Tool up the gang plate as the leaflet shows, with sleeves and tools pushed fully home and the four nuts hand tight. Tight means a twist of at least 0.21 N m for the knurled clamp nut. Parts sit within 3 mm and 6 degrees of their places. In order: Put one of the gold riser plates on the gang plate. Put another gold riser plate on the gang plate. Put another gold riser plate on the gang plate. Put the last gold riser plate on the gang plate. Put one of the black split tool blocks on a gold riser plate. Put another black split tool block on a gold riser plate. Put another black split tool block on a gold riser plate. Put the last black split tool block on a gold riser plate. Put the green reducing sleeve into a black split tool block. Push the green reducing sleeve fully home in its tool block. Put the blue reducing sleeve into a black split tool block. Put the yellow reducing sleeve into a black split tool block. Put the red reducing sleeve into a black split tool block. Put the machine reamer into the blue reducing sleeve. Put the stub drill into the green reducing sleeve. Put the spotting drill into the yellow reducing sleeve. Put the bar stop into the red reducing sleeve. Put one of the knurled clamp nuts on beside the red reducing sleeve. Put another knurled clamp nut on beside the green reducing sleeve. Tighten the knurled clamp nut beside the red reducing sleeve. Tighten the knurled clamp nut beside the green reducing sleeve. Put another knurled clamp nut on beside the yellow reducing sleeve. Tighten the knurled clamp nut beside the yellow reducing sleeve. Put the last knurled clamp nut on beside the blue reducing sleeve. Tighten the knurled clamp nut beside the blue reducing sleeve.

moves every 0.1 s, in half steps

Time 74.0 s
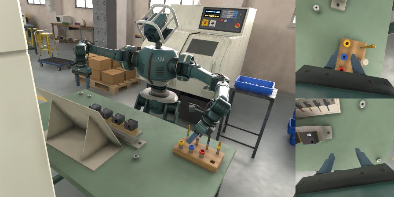C524 R406614538501600500410501543066e391567610 L556631439464590524558501582039e598583497

hold
hold
hold
L502518502500500498500
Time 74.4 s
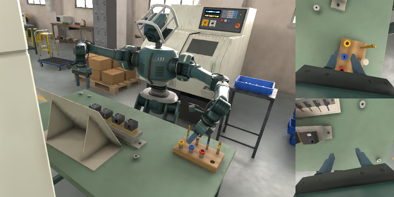C524 R406614538500600500410501543066e391567610 L556632439465590524558501582039e598583497

L506538503
L506542501
L502536500
L500522500
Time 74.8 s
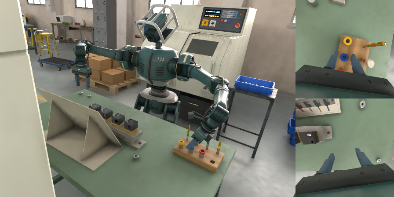C524 R406614538500600500410501543066e391567610 L557640439465591524558501582039e598587497

hold
hold
L500500500500500500473
hold
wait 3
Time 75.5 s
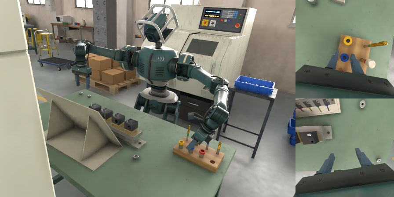C524 R406614538500600500410501543066e391567610 L557641439465591524558501582031e598587497

hold
hold
hold
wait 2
L500474500
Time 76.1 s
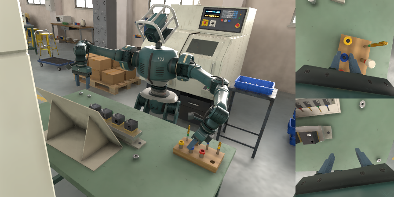C524 R406614538500600500410501543066e391567610 L557641439465591524558501582025e598587497

L500448500
L498432502
L491428506498502502500
L469442525489510504500
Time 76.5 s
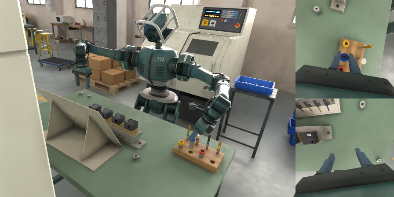C524 R406614538500600500410501543066e391567610 L556627439465591523558502581025e599582498

L448458547480516508500e551482522
L431472564471520511500
L419482572463526511500
L410488579459530511500
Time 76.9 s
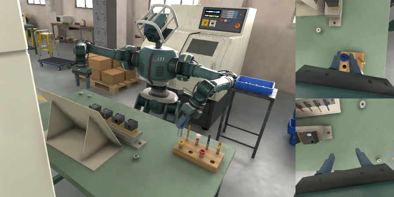C524 R406614538501600500410501543066e391567610 L542621452462592508569522569025e611580504

L405494582455530510500
L403498584453532510500
L403500586454532506500e496494497
L405504584455530504500e476492485
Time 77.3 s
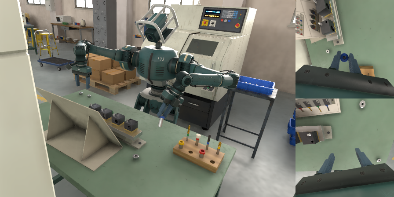C524 R406614538501600500410501543066e391567610 L523620468457590488579543543025e614580505

L403506584453530501500e458494474
L403510584451530499500e433490465
L403510582452528497500e412492459
L404512580450528493500
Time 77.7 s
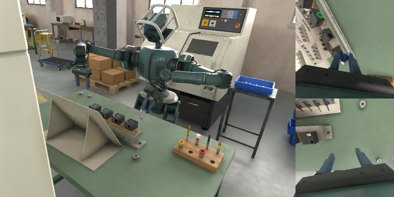C524 R406614538500600500410500543066e391568610 L499622488452580464586552501025e600578498

L404510578450526493500
L404514578449524490500
L402516577449522488500
L400518575450522486500
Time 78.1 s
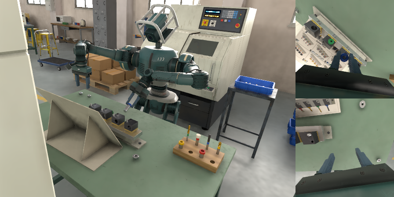C524 R406614538500600500410500543066e391567610 L477625506450566444586539468025e565578493

L400520575448520486500
L399524571448518484500e322486568
L398530564450516483500e337472589
L414532545462512487500
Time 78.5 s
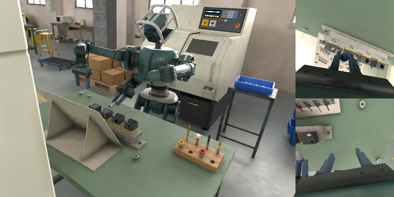C524 R406614538500600500410500543066e391568610 L455631521449548429584511447025e526575507

L436532525475508491500
L464524508489504494500
L486512501
L498502502500502500500
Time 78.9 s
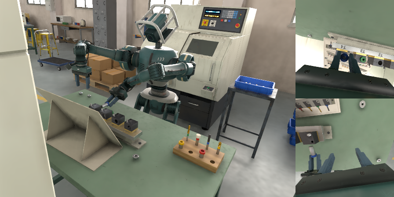C524 R406614538500600500410501543066e391568610 L445636524448541425582500443025e516577515

hold
L500500498
L497500493
L492500486
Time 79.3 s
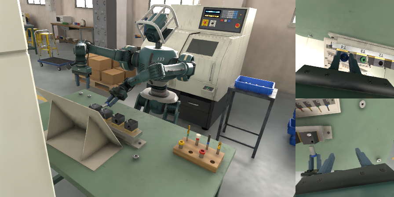C524 R406614538501600500410501543066e391568610 L445636524447541426582501443025e516577515

L491500484500498500500
L492500488
L494498491
L494498491
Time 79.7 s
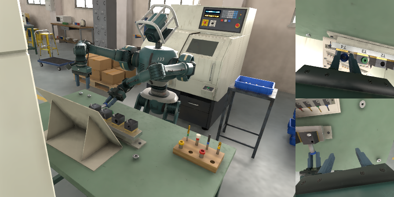C524 R406614538501600500410501543066e391568610 L443636521448541425582501443025e517577514

L495500493
hold
hold
hold
hold
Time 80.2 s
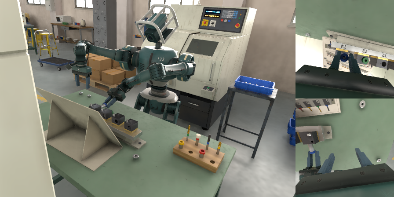C524 R406614538501600500410501543066e391568610 L443636520448541425582501443025e517577514

L490500486
L481500472
L480500468
L481500472
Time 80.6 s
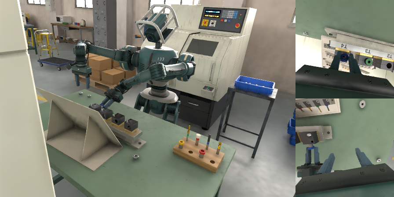C524 R406614538500600500410501543066e391568610 L439636515448541425582501443025e517577514

L486500479
L490500486
L495500493
L497500495
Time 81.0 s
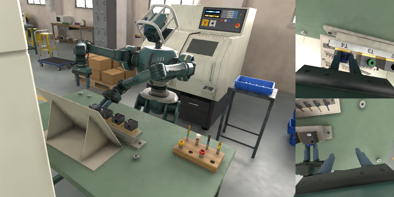C524 R406614538500600500410501543066e391568610 L437636512448541425582500443025e518577513

hold
hold
L500500498500500500515
hold
L500500500
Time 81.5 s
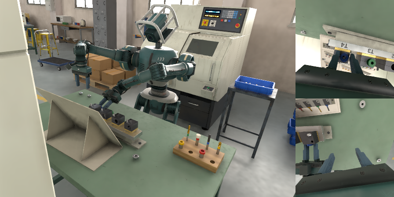C524 R406614538500600500410501543066e391568610 L437635512448541425582500443037e518577513

hold
hold
L500500502
L503498505
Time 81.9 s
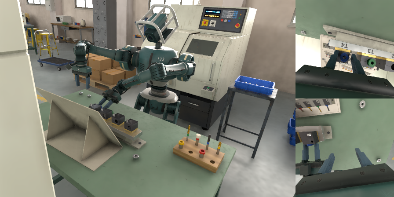C524 R406614538500600500410501543066e391568610 L437635512448541425582500443040e518577513

L510490514
L515478519
L514462513502500500500
L514452499504500503500
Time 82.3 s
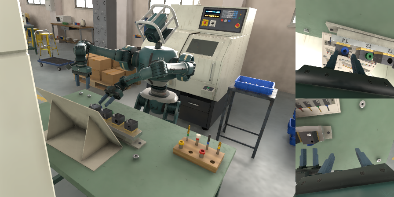C524 R406614538501600500410501543066e391568610 L440629515448542426582502443040e519573513

L537462474517496507500
L564474453534494514500e596490434
L586484441547490519500e635502421
L600492433557486521500
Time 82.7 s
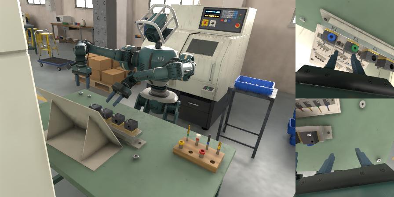C524 R406614538501600500410501543066e391567610 L456624504446555436584526452040e539570500

L602498432561484522500
L602502434561482520500
L602502434562480518500
L602502432562478516500
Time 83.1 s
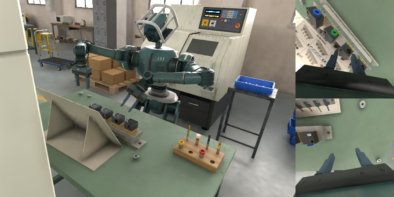C524 R406614538501600500410501543066e391567610 L478624489444572459582555483040e577574493

L602504432563476512500
L604504432563476510500
L604506434562474507500
L604506434562474504500
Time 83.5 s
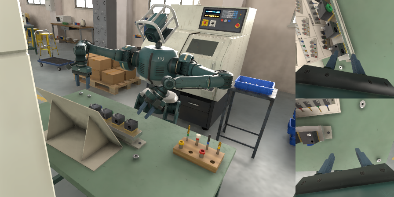C524 R406614538501600500410501543066e391567610 L502625474443581485577558526040e604579500

L602508434563474502500
L602510434562474497500e526508515
L602510436562474495500
L602510436560474493500
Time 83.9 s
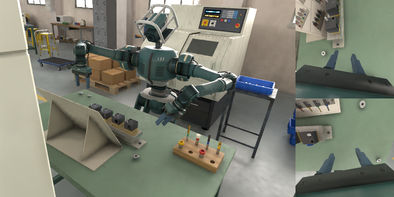C524 R406614538501600500410501543066e391567610 L525627460444582514568535564040e611581503

L595516440557476490500
L588518443551480487500
L572522452541484489500
L556526464528488491500
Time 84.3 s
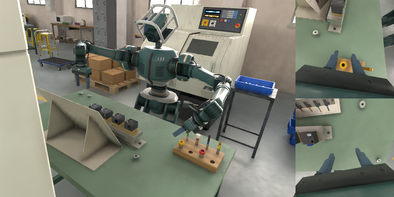C524 R406614538500600500410501543066e391567610 L542630449446577533560508580040e603585499

L535522478516494493500
hold
L500504498
L500500500
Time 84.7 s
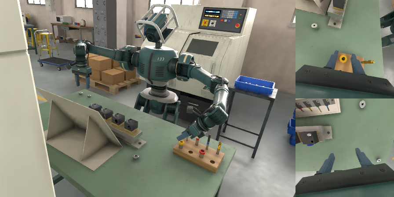C524 R406614538500600500410501543066e391567610 L546633447447576537558500581040e598586497

L500500500
L500510500
L500522498
L500530498
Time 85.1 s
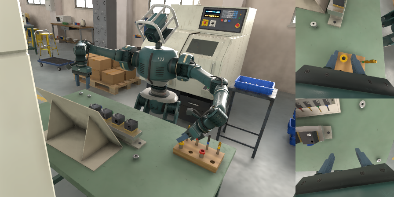C524 R406614538500600500410501543066e391567610 L546636446447576537558500581040e598587497

L500532500
L500524500
hold
hold
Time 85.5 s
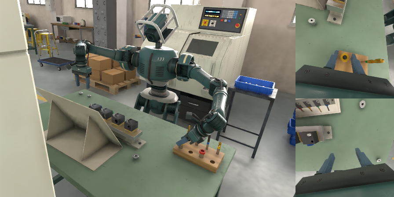C524 R406614538500600500410501543066e391567610 L546640446447576537558500581040e597589497

L500500500500500500473
hold
hold
hold
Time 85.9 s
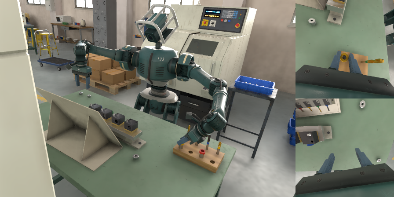C524 R406614538500600500410501543066e391567610 L546640446447576537558500581025e597589497

hold
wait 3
L502502502
hold
hold
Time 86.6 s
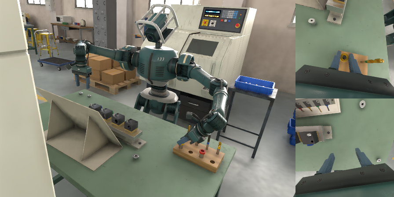C524 R406614538500600500410501543066e391567610 L546640446447576537558501582025e598589497

hold
L500474500
L497450504498502500500
L481446517485508503500e534468513
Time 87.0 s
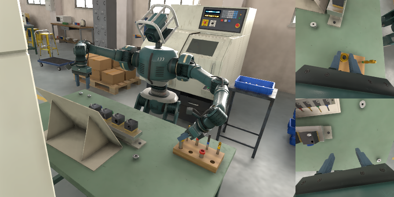C524 R406614538501600500410501543066e391567610 L546634447448577536559502581025e599587497

L463460534470514507500e554470524
L448478549458522508500
L440488558448528508500
L433492563441532509500
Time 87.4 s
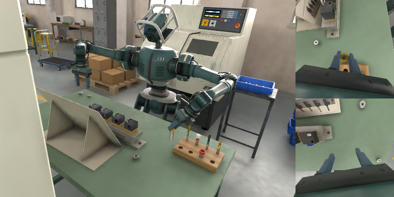C524 R406614538501600500410501543066e391567610 L534629458448584516571532563025e611582504

L421496573432538506500
L410502581423546500500
L405504586418548495500
L405508586419548489500e466482477
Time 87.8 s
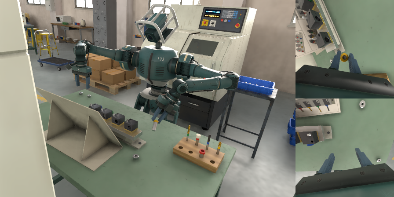C524 R406614538501600500410501543066e391567610 L514630475450585482585552509025e615581506

L405510586418548483500
L403512582419546477500
L402514575420542471500
L405516564424538470500
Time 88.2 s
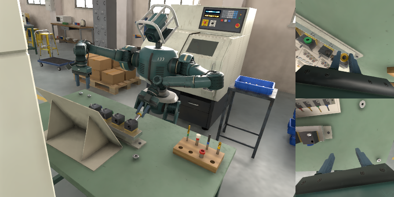C524 R406614538500600500410500543066e391567610 L493633493455573449587522455025e591579495

L421518544441528477500
L440520525462516485500
L470512511481508492500
hold
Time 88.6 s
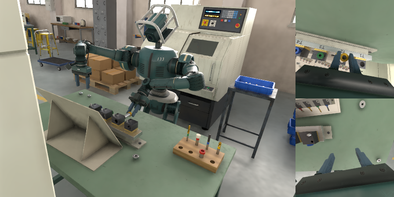C524 R406614538500600500410500543066e391567610 L482636498456563437582501443025e566580492

L500500500
hold
hold
L499496494
L498494489
